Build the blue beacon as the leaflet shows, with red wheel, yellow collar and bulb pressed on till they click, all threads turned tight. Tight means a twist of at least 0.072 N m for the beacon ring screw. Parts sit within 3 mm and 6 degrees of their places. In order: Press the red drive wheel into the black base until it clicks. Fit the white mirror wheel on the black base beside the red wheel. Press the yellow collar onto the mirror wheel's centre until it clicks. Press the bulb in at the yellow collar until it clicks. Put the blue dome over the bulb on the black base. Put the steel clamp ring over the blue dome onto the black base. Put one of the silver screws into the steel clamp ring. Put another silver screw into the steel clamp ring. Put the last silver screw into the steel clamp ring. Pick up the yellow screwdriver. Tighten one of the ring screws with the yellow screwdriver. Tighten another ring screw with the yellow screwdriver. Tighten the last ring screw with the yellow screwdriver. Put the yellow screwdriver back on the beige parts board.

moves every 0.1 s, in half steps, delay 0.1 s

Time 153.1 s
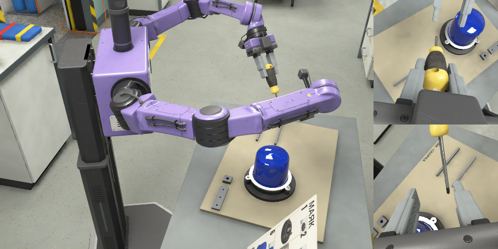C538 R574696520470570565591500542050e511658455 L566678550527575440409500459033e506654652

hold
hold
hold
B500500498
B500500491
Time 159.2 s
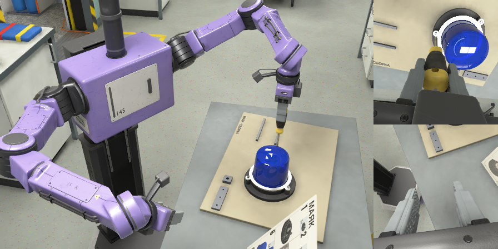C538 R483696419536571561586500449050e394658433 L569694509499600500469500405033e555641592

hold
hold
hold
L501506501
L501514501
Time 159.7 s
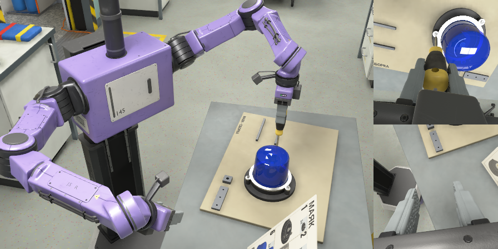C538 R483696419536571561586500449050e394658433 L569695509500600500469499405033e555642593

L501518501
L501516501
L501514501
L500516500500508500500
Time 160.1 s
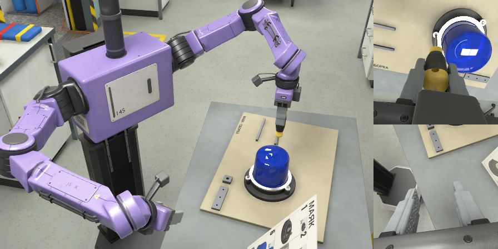C538 R483696419536571561586500449050e394658433 L569697510499600499469499405033e556643593

L501516501500546500500
L503516500500590500500e511528501
L503516500500626500500e514536501
L504516499500642500500e514540501
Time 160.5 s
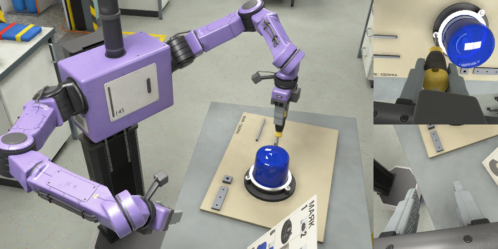C538 R483696419536571561586500449050e394658433 L569697510500600500444500417033e556644593

L504516499500650500500e513538499
L504516499499652501500e513536499
L504516499499652501500e511534501
L503516497500652503500e511536501
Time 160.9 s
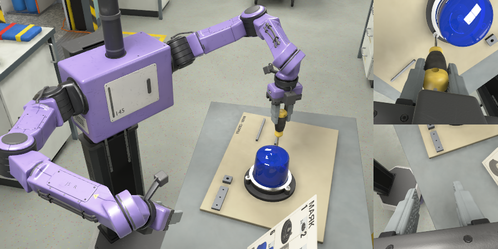C538 R483696419536571561586500449050e394658433 L569697510501600500401501483033e558649592

L501516499500652503500
L501516499500652503500
L501516499500652503500
L500516500500652503500
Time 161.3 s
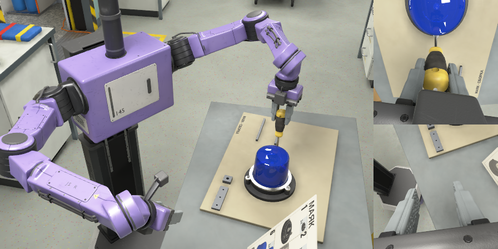C538 R483696419536571561586500449050e394658433 L569697509500600501428500569033e560654592

L500516500499652501500e509536498
L500516500500652503500
L501516499500652503500
L501516499500654503500
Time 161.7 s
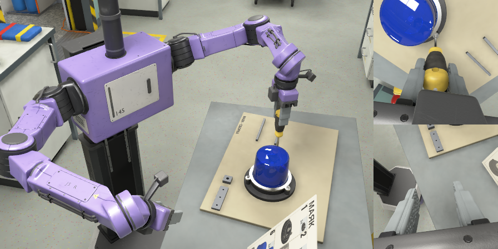C538 R483696419536571561586500449050e394658433 L569697509501600501492499600033e560657591

L500516500500654503500
L500516500500654503500e506534500
L500516500500652503500e506536500
L500516500500652503500e506540497
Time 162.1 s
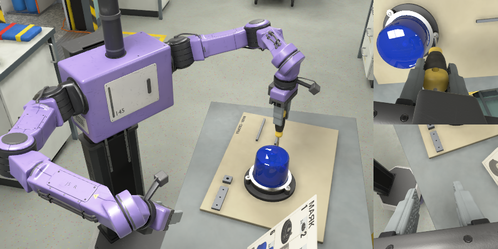C538 R483696419536571561586500449050e394658433 L569697509502600500568498573032e561660591

L500516500500652503500
L500516500500644503500
L501516499501606504500
L501516499501562504500
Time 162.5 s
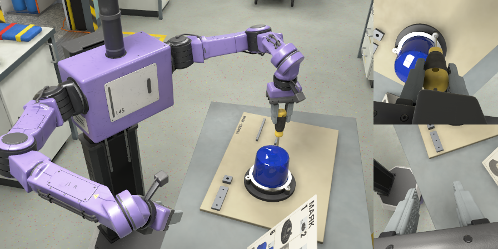C538 R483696419536571561586500449050e394658433 L569697510502600500600498501032e562665590

hold
hold
hold
hold
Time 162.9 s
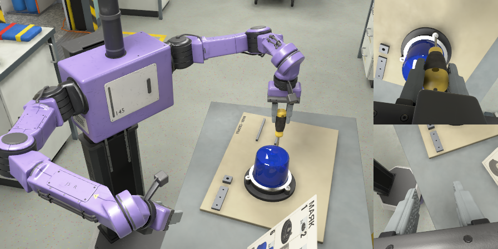C538 R483696419536571561586500449050e394658433 L569697510502600500599498483033e562666590

L500502500
L500492500
L501490499
L502488496500494503500
L500492497501458501500
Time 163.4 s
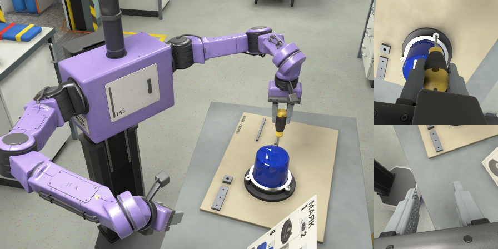C538 R483696419536571561586500449050e394658433 L570697509500600500599500483032e562665590

L500496497500416500500
L501498499500384500500e497478503
L503500500500368500500
L503498503500364500500
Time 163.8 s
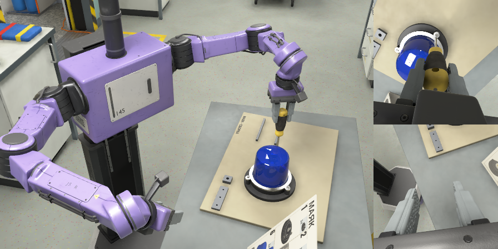C538 R483696419536571561586500449050e394658433 L570696509500600500598500518032e562663589

L501498501500362500500e497482505
L500498503500360500500
L500500503501360501500
L501500501501360501500
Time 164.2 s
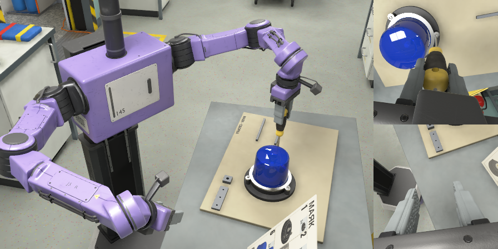C538 R483696419536571561586500449050e394658433 L570696509500600500560500580032e561660591

L501500501501362501500
L499498501500362500500e494480505
L499498501500360500500
L499500501500360500500
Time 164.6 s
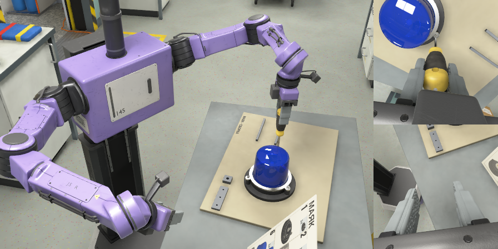C538 R483696419536571561586500449050e394658433 L570696509499600500487500599032e560655592

L499500501501360501500
L499500501501360501500e494480505
L499498501501360501500
L497500503500360500500
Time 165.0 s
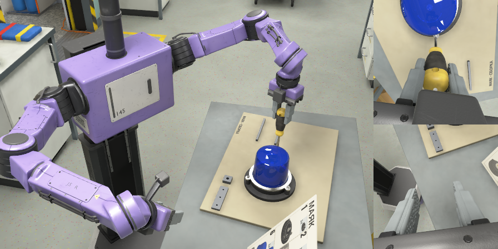C538 R483696419536571561586500449050e394658433 L570696510499600500422500562032e559652592

L497498500500362500500
L497500500500362500500e491476502
L497498500501360501500
L497500500501360501500
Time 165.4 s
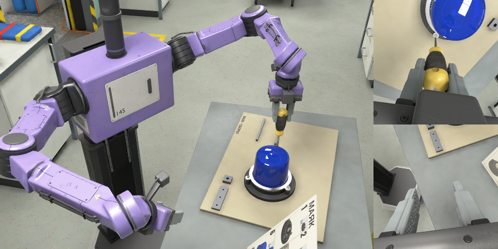C538 R483696419536571561586500449050e394658433 L570696510500600499400500491032e557648593

L497500500501360501500e487470498
L499498499500360500500
L499498499500360500500e486470496
L500498500500360500500
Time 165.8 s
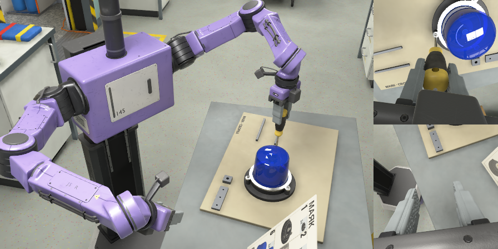C538 R483696419536571561586500449050e394658433 L569696510500600500443500418032e555642592

L499500499500368500500
L500502500500404500500e489476497
L500504500500444500500
hold
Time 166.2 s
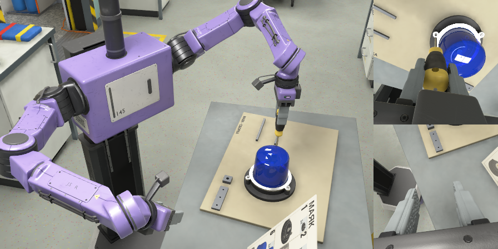C538 R483696419536571561586500449050e394658433 L569696509500600500505500400032e553637592

hold
hold
hold
L500498500502500496500
hold
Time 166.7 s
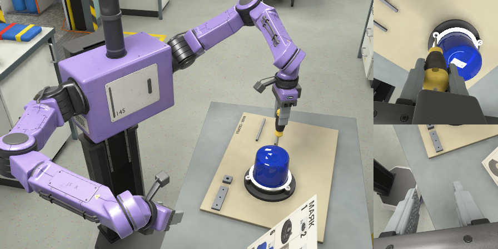C538 R483696419536571561586500449050e394658433 L569696509500600500511500401032e553637592

L500498500502500496500
L500500500500500497500
hold
hold
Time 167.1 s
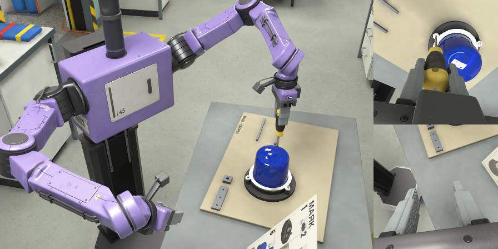C538 R483696419536571561586500449050e394658433 L569696509502600501511500401032e553637592

hold
L499502501
L499504501
L499508501
L500508500
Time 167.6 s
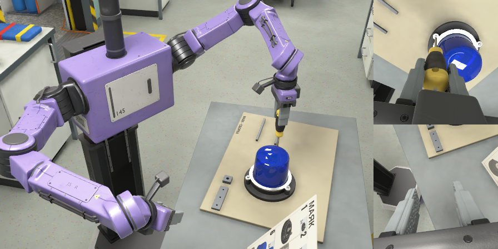C538 R483696419536571561586500449050e394658433 L569697509503600500511500401032e553637592

L500506500
hold
hold
L500504503501546501500
L500504503500592500500e515530508
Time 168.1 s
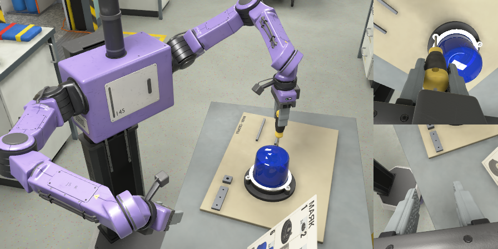C538 R483696419536571561586500449050e394658433 L569697509503600500510500401032e553637592

L500504503500630500500
L501504504500646500500e519546512
L503502503500650500500
L503502503500652500500
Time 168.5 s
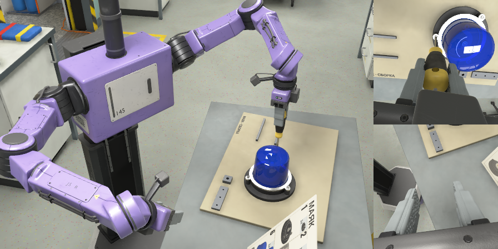C538 R483696419536571561586500449050e394658433 L569698510502600498446500416032e555642593

L501502501500652500500e514538506
L501502501500652500500
L501502501500652500500
L503502500500652500500e510530499
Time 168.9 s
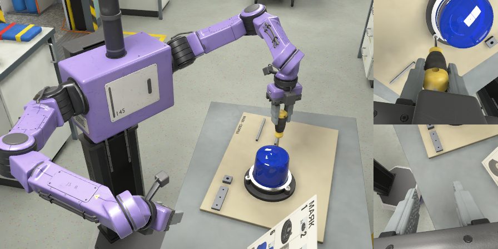C538 R483696419536571561586500449050e394658433 L570698510500600497400500493032e558649594

L503502500500652500500
L503502500500650500500
L503502500500650500500e509528495
L501502501500650500500
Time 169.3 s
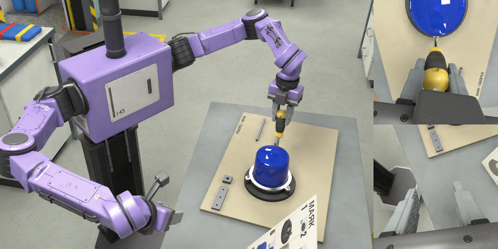C538 R483696419536571561586500449050e394658433 L570698510499600498421500561032e559652594

L500502500500652500500
L500502500500652500500
L499502499500652500500e506522489
L499502499500652500500
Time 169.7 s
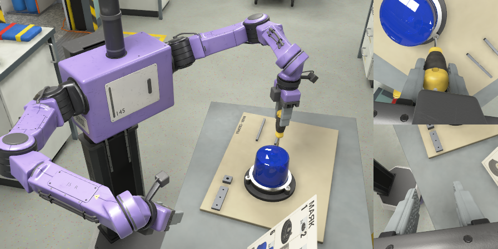C538 R483696419536571561586500449050e394658433 L570698510498600499492500600032e560656592

L499502499500652500500
L499502499501652501500e506526486
L499502499501652501500
L499502499501652501500
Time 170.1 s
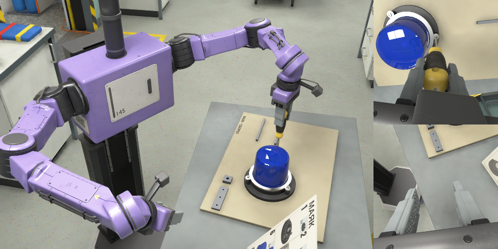C538 R483696419536571561586500449050e394658433 L570698509498600501569500573032e561659591

L497502500501650501500
L499502501500644500500e505528493
L499502501500604500500
L499502501501560501500
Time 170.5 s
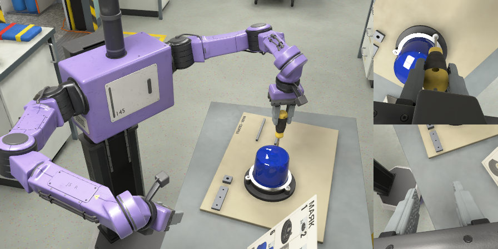C538 R483696419536571561586500449050e394658433 L570698509500600503600500500032e562663589

hold
hold
hold
hold
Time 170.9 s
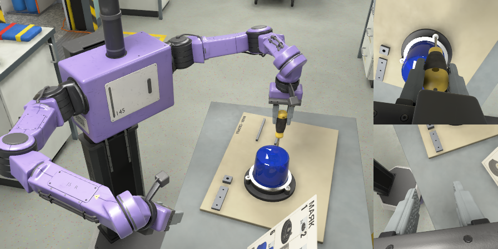C538 R483696419536571561586500449050e394658433 L570698509501600502599500483032e562664589

L500496503501484501500
L500492503501464501500
L501490501501426501500
L501492501501392501500
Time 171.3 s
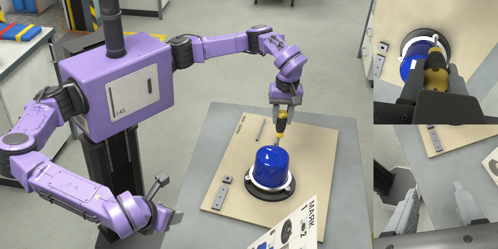C538 R483696419536571561586500449050e394658433 L570697509500600503600500499032e562663589

L500494500500370500500e495476507
L501496501500360500500
L501498501500356500500
L501498501500354500500e495480512
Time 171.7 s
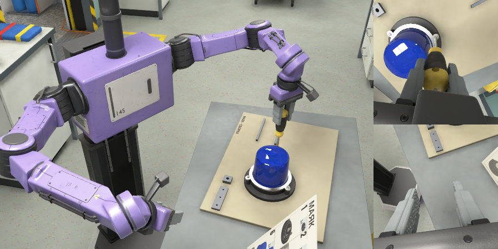C538 R483696419536571561586500449050e394658433 L570697509498600502581500559032e561660589

L500500503500352500500
L500500503500352500500
L498500504500354500500
L499498501500354500500e494482511
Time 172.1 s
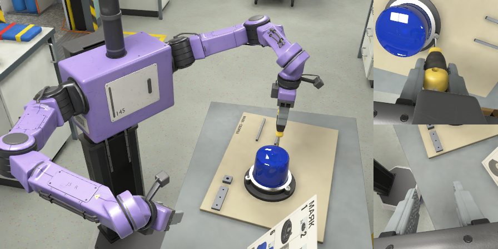C538 R483696419536571561586500449050e394658433 L570697510497600500513501599032e560657591

L499498501501354501500
L499500501501354501500
L499498501501354501500
L497498503500352500500e494482508
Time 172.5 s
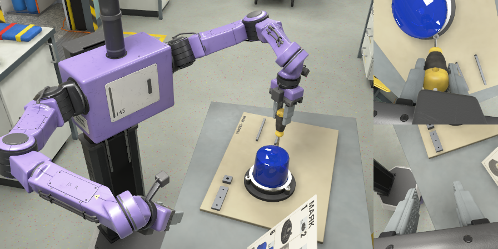C538 R483696419536571561586500449050e394658433 L570697510498600498438500578032e559653593

L496498501500352500500
L497500500500352500500
L497500500501354501500
L497500500501354501500e489470499
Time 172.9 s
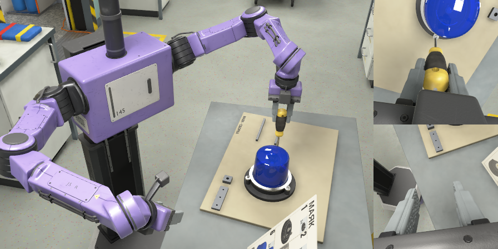C538 R483696419536571561586500449050e394658433 L570697510500600497400501509032e558650594

L497498500500354500500
L499498499500352500500
L499498499500352500500e486466494
L499498499500352500500
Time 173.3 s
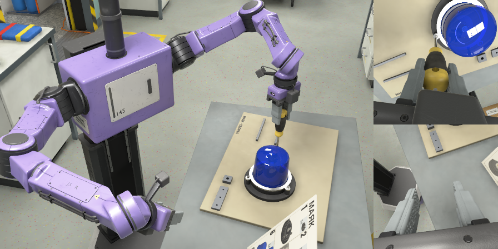C538 R483696419536571561586500449050e394658433 L569697510502600498425500434032e556644594

L499500499500354500500
L500500497500360500500e484462488
L500504500500398500500
L500510500500448500500
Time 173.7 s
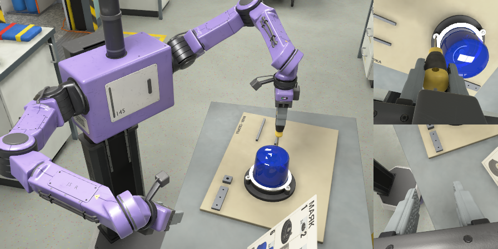C538 R483696419536571561586500449050e394658433 L569697509503600500493501400032e553638592

L501510501500522500500
L501510501500584500500
L501510501500626500500e519542512
L503510503500644500500e520548514
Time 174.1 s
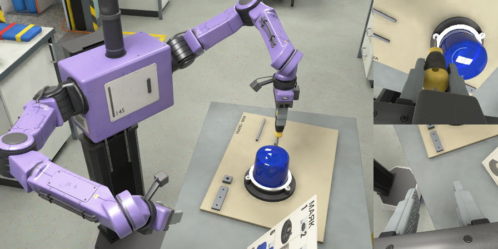C538 R483696419536571561586500449050e394658433 L569697510503600500483500401032e553638592

L503510503500650500500e519548512
L504510504500652500500e516546512
L504510504500654500500e515542508
L505510503500654500500e514538506
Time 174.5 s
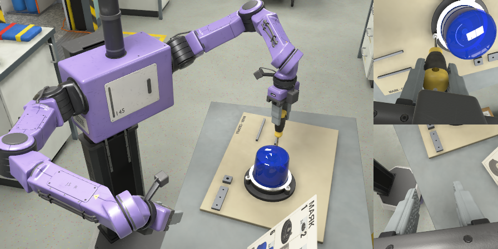C538 R483696419536571561586500449050e394658433 L569697510502600498417500444032e556644594

L506510500500654500500e513536502
L506510500499654499500e511532501
L506510500499654499500e510532499
L506508500499654499500e510532496
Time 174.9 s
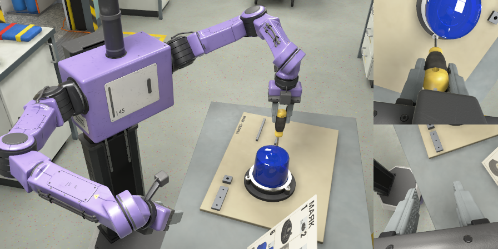C538 R483696419536571561586500449050e394658433 L569697510499600498406500533032e558650594

L504508499497654500500
L504510499497654500500
L503508497497654500500
L503508497497654500500
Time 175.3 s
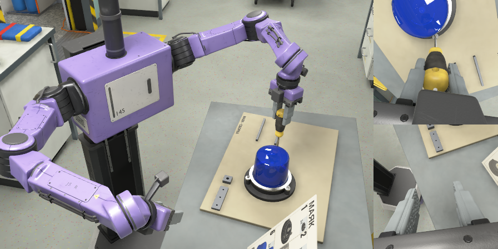C538 R483696419536571561586500449050e394658433 L570697510498600499461500592032e559654593

L502508496499656501500e508526491
L503506497500654500500e509532486
L500504497500654500500
L500504500499654499500
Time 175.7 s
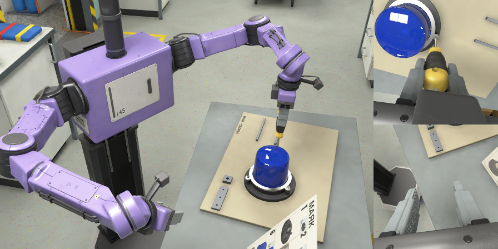C538 R483696419536571561586500449050e394658433 L570698509497600501533500594032e560657591

L500502500500652500500
L500502500500652500500
L499502499500652500500e505528490
L497502500500642500500
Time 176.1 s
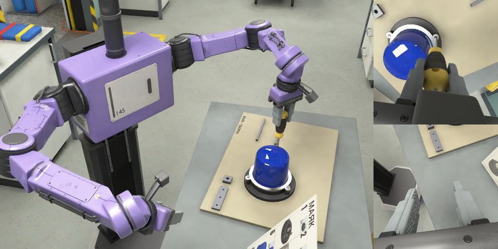C538 R483696419536571561586500449050e394658433 L570698509499600503596500529032e561661589

L499498501500590500500
L500492503499526501500
L501490501499454501500
L501490501501402501500
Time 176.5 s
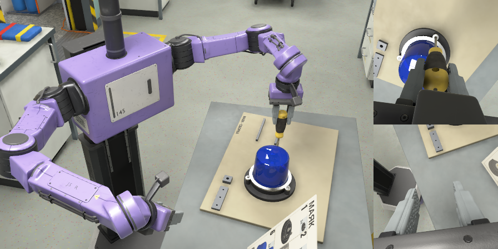C538 R483696419536571561586500449050e394658433 L570698509500600503600500495032e562663589

L500494500501372501500
L500498500500358500500e495476510
L501500501500354500500
L503500503500354500500
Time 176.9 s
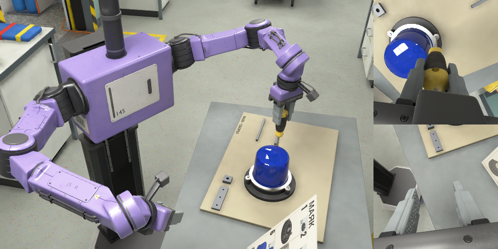C538 R483696419536571561586500449050e394658433 L570697509498600502581500559032e561659590

L501498504500354500500e495482512
L500498503500354500500
L499498501501354501500
L499500501501352501500e494482511
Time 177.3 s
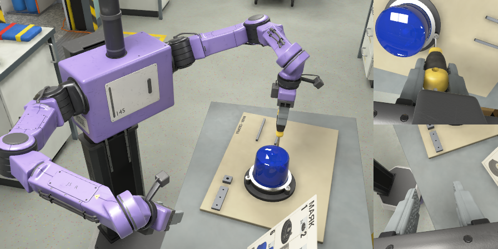C538 R483696419536571561586500449050e394658433 L570697510497600500514501599032e560656592

L499500501501352501500
L499500501500352500500
L499498501500354500500
L497498503500354500500e493478507
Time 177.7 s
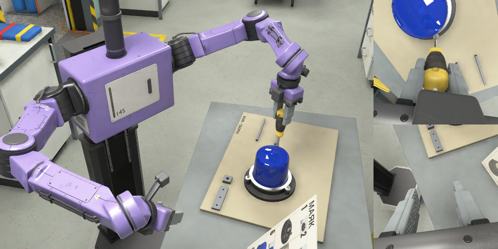C538 R483696419536571561586500449050e394658433 L570697510498600498437501578032e559653593

L496498501501354501500
L497500500501354501500
L497500500501352501500e490474501
L497500500500352500500
